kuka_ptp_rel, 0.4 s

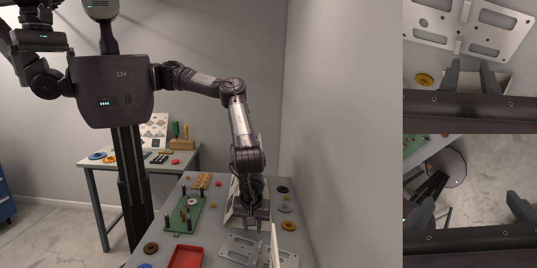R joints 170 31 -121 117 -80 65 125, 334 -136 606, 0 0 -100, 59 -81 0, 110. L joints 77 41 -114 60 -70 2 79, 490 391 94, -18 15 -97, -55 -83 -3, 30. Torso joints 938. Base. Camera 1027 83 622, -92 26 -30, 28 96 -5

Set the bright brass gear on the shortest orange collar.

R: PTP_REL {A1 0.06, A2 -0.01, A3 0.02, A4 0.00, A5 -0.04, A6 0.05, A7 -0.02}
L: PTP_REL {A1 -3.06, A2 -10.40, A3 -5.51, A4 -27.02, A5 0.25, A6 14.08, A7 -11.48}
